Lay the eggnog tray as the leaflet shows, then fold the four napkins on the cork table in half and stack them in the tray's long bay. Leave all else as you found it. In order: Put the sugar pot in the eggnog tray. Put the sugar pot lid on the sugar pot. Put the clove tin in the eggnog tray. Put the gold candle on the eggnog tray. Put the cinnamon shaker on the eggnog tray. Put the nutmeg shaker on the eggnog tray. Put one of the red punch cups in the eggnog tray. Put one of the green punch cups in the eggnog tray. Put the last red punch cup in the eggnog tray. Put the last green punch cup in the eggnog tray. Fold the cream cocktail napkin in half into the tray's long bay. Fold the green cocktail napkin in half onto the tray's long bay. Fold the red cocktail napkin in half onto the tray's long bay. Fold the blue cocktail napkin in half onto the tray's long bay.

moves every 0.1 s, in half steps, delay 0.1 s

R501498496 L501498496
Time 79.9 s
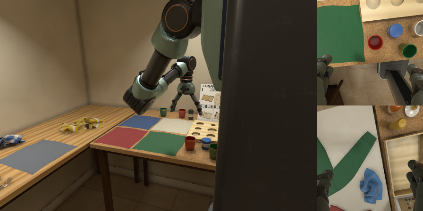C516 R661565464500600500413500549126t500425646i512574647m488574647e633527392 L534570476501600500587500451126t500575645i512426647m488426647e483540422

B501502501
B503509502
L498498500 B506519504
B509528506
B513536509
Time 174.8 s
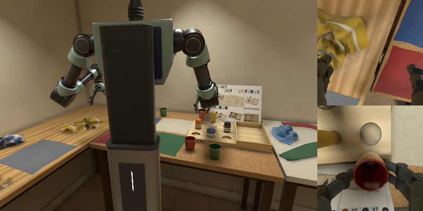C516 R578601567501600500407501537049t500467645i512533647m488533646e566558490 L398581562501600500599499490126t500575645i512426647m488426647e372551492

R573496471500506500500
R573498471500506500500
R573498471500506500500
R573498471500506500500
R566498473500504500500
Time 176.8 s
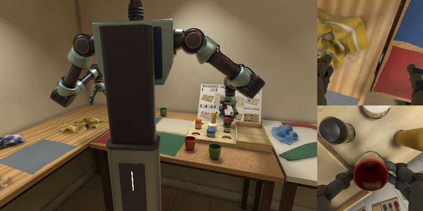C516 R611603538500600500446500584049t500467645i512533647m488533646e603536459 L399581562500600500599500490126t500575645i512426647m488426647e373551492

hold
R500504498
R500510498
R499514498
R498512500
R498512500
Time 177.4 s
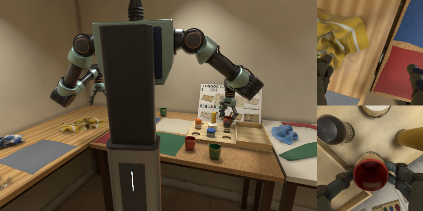C516 R612605538500600499446501584049t500467645i512533647m488533646e601538460 L399581562500600500599500490126t500575645i512426647m488426647e373551492

R499510498
R499504498
hold
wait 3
R498498500
hold
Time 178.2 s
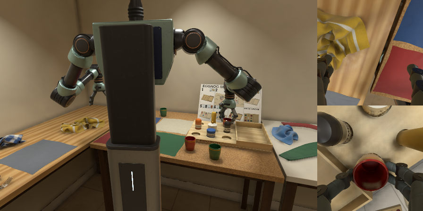C516 R611608538500600499446501584049t500467645i512533647m488533646e600540460 L399581562500600500599500490126t500575645i512426647m488426647e373551492

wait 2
Rt500504499i500496499m500496499
Rt500499500i500499500m500499500
Rt500498500i500502500m500502500
Rt500498500i500503500m500503500
Rt500497500i500505500m500505500
Rt500493500i500508500m500508500
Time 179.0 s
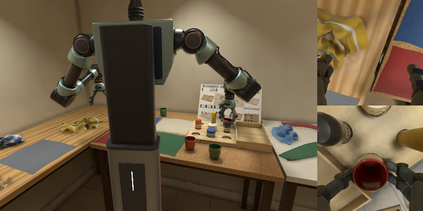C516 R611608538500600499446501584054t500464645i512535647m488535646e599540460 L399581562500600500599500490126t500575645i512426647m488426647e373551492

Rt500493500
Ri500505500
hold
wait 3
R499492498
R499484498
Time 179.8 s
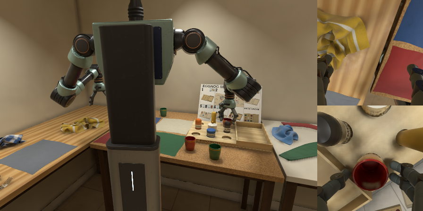C516 R611608538500600499446501584068t500457645i512542647m488542646e599540460 L399581562500600500599500490126t500575645i512426647m488426647e373551492

R499474498
R499466498
R500462498
R500464498
R499474498
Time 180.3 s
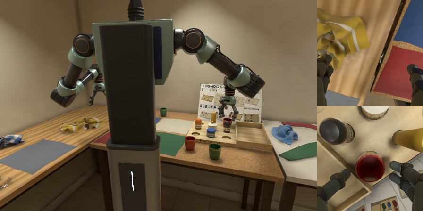C516 R611601538500600500446501584068t500457645i512542647m488542646e603535459 L399581562500600500599500490126t500575645i512426647m488426647e373551492

R499486498
hold
hold
hold
R496494507502492500500t500494500i500506500m500506500
R493492519504484499500
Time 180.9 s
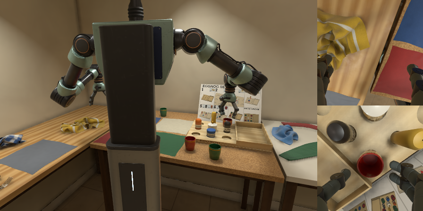C516 R611598538500600499446501584068t500457645i512542647m488542646e605533459 L399581562500600500599500490126t500575645i512426647m488426647e373551492

R491488529504476499500
R489486534504470499500
R489486536506468500500
R487486536506468500500i500501500
R481486534506468500500
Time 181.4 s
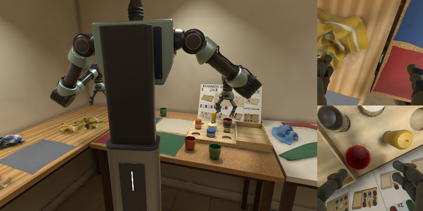C516 R609595546500600504428497570079t500451645i512547647m488547646e601538465 L399581562500600500599500490126t500575645i512426647m488426647e373551492

R475488535506468500500
R464490536506470500500
R451492537504474499500
R435496537504476499500
R424500532506478500500
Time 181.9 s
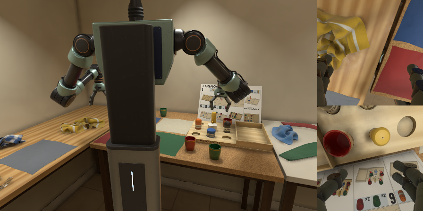C516 R601593557499600509411495546079t500451645i512548647m488547646e593546473 L399581562500600500599500490126t500575645i512426647m488426647e373551492

R418502529506478500500
R418502529504478499500
R418502531504478499500
R418502533506478500500
R419502533506478500500
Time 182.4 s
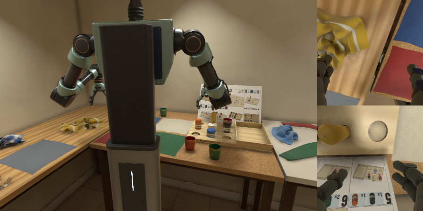C516 R579594566497599513404494526080t500451645i512548647m488548646e575557482 L398581562500600500599500490126t500575645i512426647m488426647e373551492

R419504535504478499500
R422504538504478499500
R424504541504480499500
R425504545504480499500
R427504546502480499500
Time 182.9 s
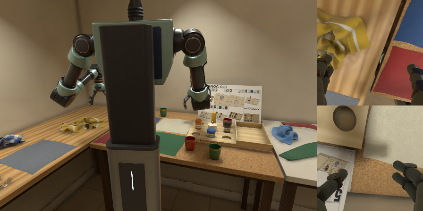C516 R557595577495599516400494506080t500451645i512548647m488548646e553562492 L398581562500600500599500490126t500575645i512426647m488426647e373551492

R428504548502478499500
R432504551502480499500
R432506551504480499500
R431506553505480497500
R432504551503480497500
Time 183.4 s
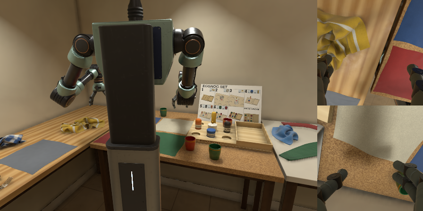C516 R538597591493598517401495486080t500451645i512548647m488548646e536558503 L398581562501600500599500490126t500575645i512426647m488426647e373551492

R434502549502480499500
R436504548504480499500
R442504543504482499500
R447502538502484499500
R454502534502488499500
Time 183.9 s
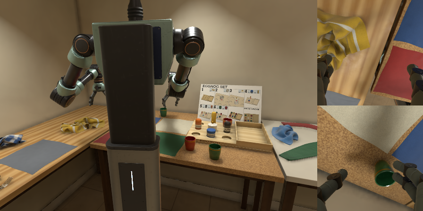C516 R520599605492598518405498468080t500451645i512548647m488548646e525548515 L398581562501600500599499490126t500575645i512426647m488426647e372551492

R462502530502488499500
R467502525502490500500
R475504518502494500500
R483508512502496500500
R490510506502496500500
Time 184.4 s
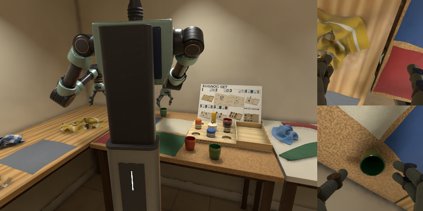C516 R509600613491598518409500458080t500451645i512548647m488548646e522539523 L398581562501600500599499490126t500575645i512426647m488426647e372551492

R498510501
R500506498
hold
hold
hold
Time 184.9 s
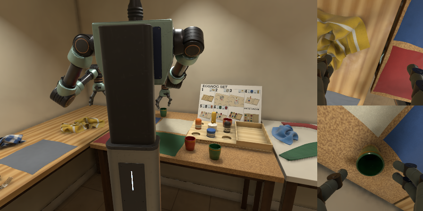C516 R507603615491598519410500457080t500451645i512548647m488548646e522538524 L398581562501600500599499490126t500575645i512426647m488426647e372551492

hold
hold
R503498497
R505498495
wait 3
R502504499
R502512499
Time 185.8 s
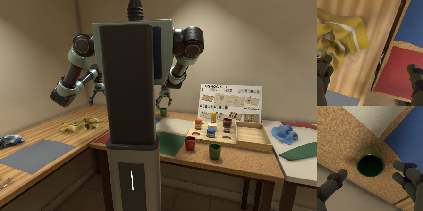C516 R508603614491598519410500457080t500451645i512548647m488548646e522538524 L398581562501600500599499490126t500575645i512426647m488426647e372551492

R500520498
R500524498
R503524497
R503520497
R502512499
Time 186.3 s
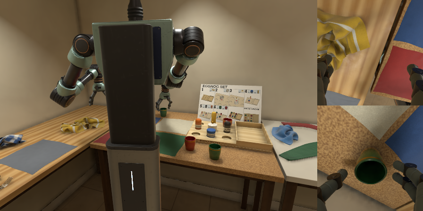C516 R508609614491598519410500457080t500451645i512548647m488548646e523537525 L398581562501600500599499490126t500575645i512426647m488426647e372551492

R500508498
R501504496
hold
hold
Rt500505500i500495500m500495500
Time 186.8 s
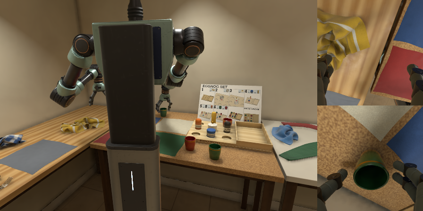C516 R508611615491598519410500457080t500451645i512548647m488548646e524536526 L398581562501600500599499490126t500575645i512426647m488426647e372551492

hold
Rm500495500
Rt500503500i500495500m500495500
Rt500504500i500495500m500495500
Rt500504500i500495500m500495500
Rt500505500i500495500m500495500
Rt500505500i500495500m500495500
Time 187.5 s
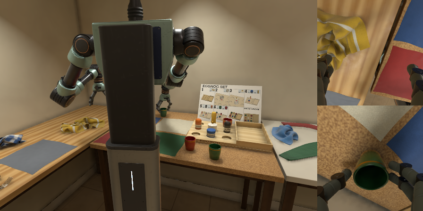C516 R508611615491598519410500457063t500459645i512539647m488539646e524536526 L398581562501600500599499490126t500575645i512426647m488426647e372551492

Rt500505500i500495500m500495500
Rt500505500i500495500m500495500
Rt500505500i500495500m500495500
Rt500505500i500495500m500501500
Rt500499500i500495500
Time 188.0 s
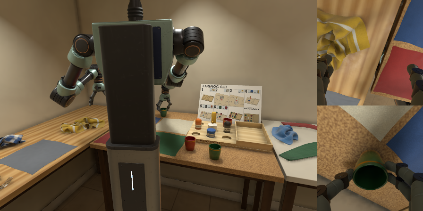C516 R508611614491598519410500457051t500465645i512533647m488534647e524536526 L398581562501600500599499490126t500575645i512426647m488426647e372551492

Rt500501500i500499500m500498500
Rt500505499i500496499m500495499
Rt500509498i500495498m500492499
Rt500510498i500493498
Rm500493499
hold
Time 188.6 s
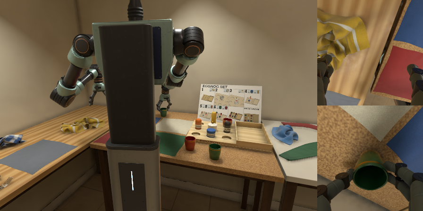C516 R508611615491598519410500457049t500466645i512531646m488533646e524536526 L398581562501600500599499490126t500575645i512426647m488426647e372551492

hold
R503486495
R506476491
R510464486
R515456481
R528458470
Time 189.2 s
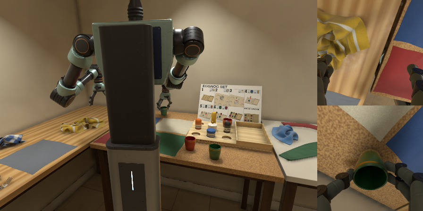C516 R509607613491598519410500457049t500466645i512531646m488533646e523539523 L398581562501600500599499490126t500575645i512426647m488426647e372551492

R542466455
R555480444
R558492440
R561498439
R562498441
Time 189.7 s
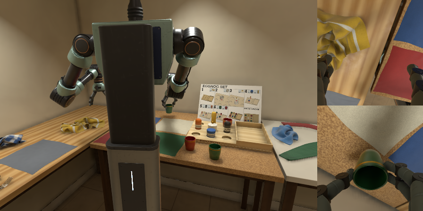C516 R520600601491598519410500457049t500466645i512531646m488533646e525551511 L398581562501600500599499490126t500575645i512426647m488426647e372551492

R562498441
R560498441
R561498439
R563498439
R563498439
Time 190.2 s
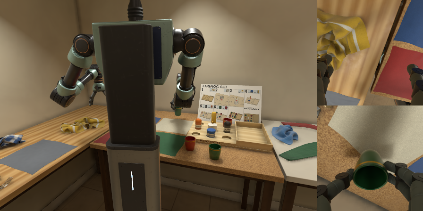C516 R536600586491598519410500457049t500466645i512531646m488533646e535561497 L398581562501600500599499490126t500575645i512426647m488426647e372551492

R561498439
R563500437
R560498441
R560498443
R557498446
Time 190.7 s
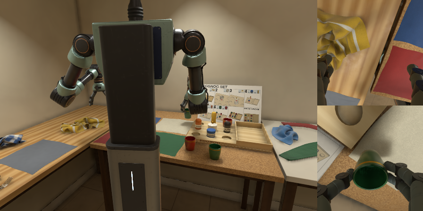C516 R553600569491598519410500457049t500466645i512531646m488533646e552565482 L398581562501600500599499490126t500575645i512426647m488426647e372551492

R550498451
R545498453
R538498462
R533500467
R525504473
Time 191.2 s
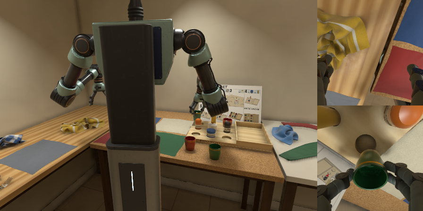C516 R566600557491598519410500457049t500466645i512531646m488533646e571561468 L398581562501600500599499490126t500575645i512426647m488426647e373551492

R519510480
R511512488
R503512495
hold
hold
